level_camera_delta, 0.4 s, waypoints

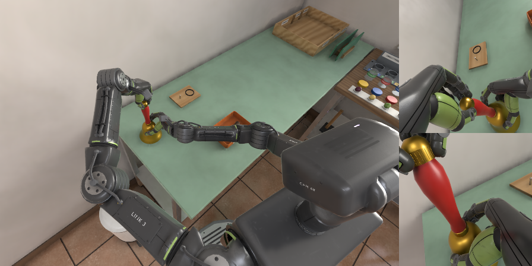R -172 793 582, -80 60 -1, -2 -1 100, 54, tips 15 10 124, 24 77 126, 6 82 126, -10 42 56, -22 42 51. L -168 642 578, -1 100 1, -40 0 -92, 17, tips 16 -32 124, 21 -63 125, 4 -64 126, -12 -57 122, -28 -59 109. Base. Camera 855, 6 82 57, 100 -7 0

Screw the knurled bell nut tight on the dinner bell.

R500501500499500500486t499521497i499490498m500490498r500499500l500500500 L499500499500521500501t500502500i500498500m500498500r500498500l500498500 B500500500
